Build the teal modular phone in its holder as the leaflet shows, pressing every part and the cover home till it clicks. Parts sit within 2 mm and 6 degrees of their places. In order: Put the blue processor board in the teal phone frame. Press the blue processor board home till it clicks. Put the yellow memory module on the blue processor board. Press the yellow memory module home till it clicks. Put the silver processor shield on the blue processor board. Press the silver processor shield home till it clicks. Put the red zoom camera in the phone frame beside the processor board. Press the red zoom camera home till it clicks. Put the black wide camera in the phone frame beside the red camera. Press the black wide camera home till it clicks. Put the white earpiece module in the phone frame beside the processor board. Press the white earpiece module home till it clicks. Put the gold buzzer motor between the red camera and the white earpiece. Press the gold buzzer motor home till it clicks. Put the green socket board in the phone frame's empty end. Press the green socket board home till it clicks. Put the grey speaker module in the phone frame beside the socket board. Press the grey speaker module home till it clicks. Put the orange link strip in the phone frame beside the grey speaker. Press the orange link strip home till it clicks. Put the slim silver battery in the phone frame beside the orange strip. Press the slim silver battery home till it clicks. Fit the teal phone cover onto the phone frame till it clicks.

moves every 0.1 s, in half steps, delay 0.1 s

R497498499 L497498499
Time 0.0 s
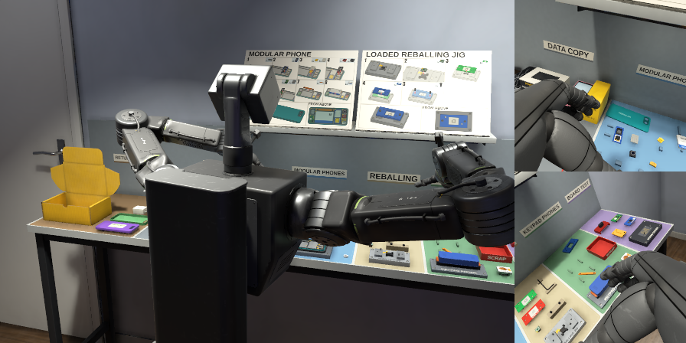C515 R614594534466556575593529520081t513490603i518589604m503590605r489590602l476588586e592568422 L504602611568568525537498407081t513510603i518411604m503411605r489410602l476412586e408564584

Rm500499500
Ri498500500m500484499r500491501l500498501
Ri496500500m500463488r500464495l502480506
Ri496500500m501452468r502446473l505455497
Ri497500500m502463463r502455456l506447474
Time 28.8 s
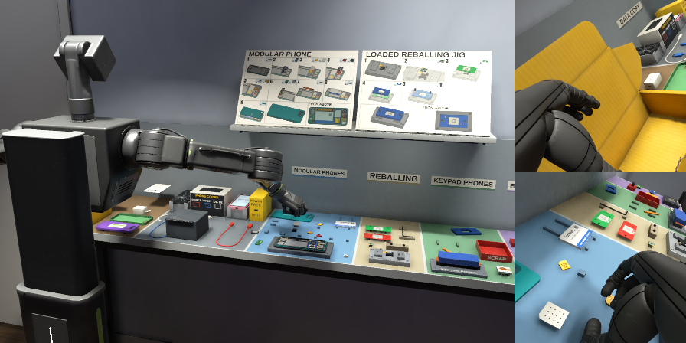C515 R534657651510593536596500473016t514519590i514559591m505537562r492534556l483532550e505589570 L303628680533594505428529437081t513510603i518411604m503411605r489410602l476412586e257597592

hold
hold
R499500498
hold
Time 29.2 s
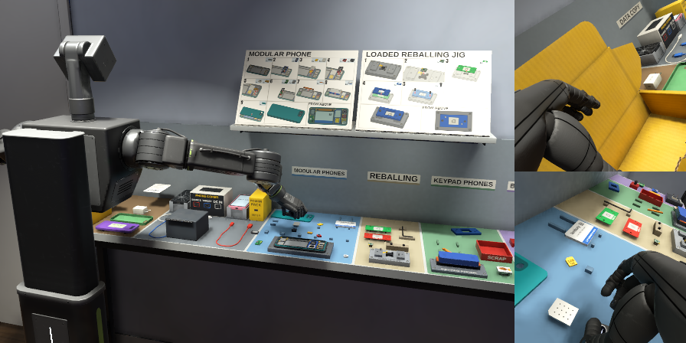C515 R534659653510593536596500473016t514519590i514560591m505537562r492534556l483532550e504591573 L303628679533594505428529437081t513510603i518411604m503411605r489410602l476412586e257597592

R501502502
R505510515
R509520529
R513532540500502500500
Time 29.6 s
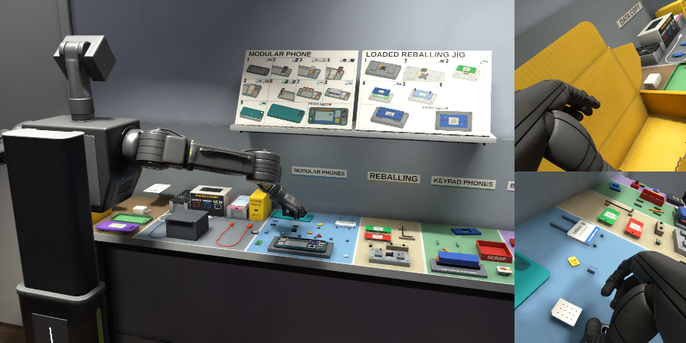C515 R535660655510593536596500473016t514519590i514560591m505537562r492534556l483532550e504591574 L303628679533594505428529437081t513510603i518411604m503411605r489410602l476412586e257597592

R512540542
R507542529
R505536515
R501522502
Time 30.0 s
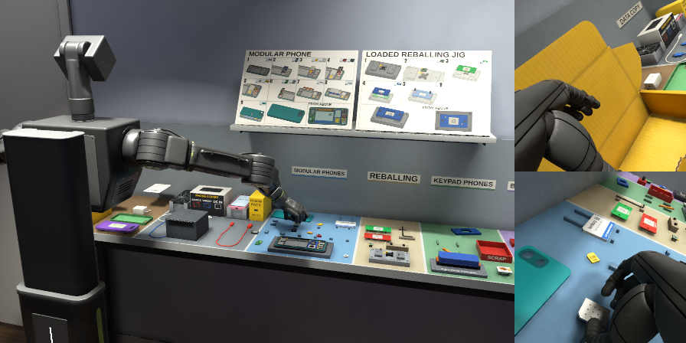C515 R537667662510593536596500473016t514519590i514560591m505537562r492534556l483532550e500596583 L303629680533594505428529437081t513510603i518411604m503411605r489410602l476412586e257597592

R501510497
hold
hold
hold
Rt501505500i501495500
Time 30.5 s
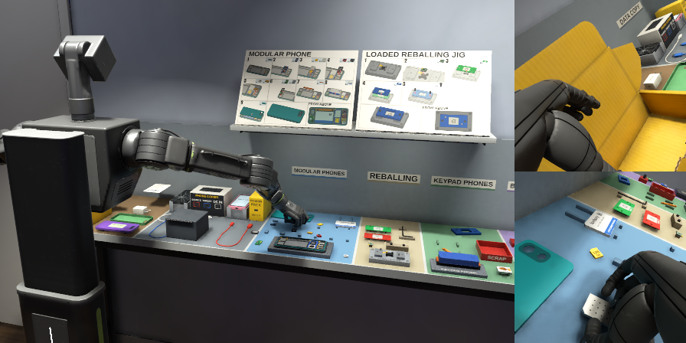C515 R537669662510593536596500473016t514519590i514560591m505537562r492534556l483532550e499598584 L303628679533594505428529437081t513510603i518411604m503411605r489410602l476412586e257597592

hold
R501498497
Ri500495500
Rt500501500
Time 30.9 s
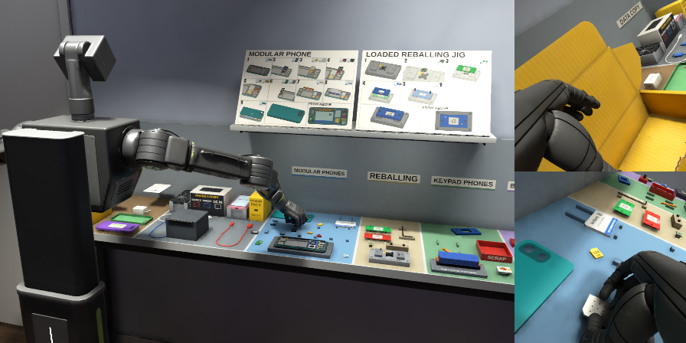C515 R537669662510593536596500473009t515524590i515555591m505537562r492534556l483532550e499598584 L303628679533594505428529437081t513510603i518411604m503411605r489410602l476412586e257597592

Rt500501500i500496500
Rt500502500i501495500
Rt500503500
Rt500503500i501495500
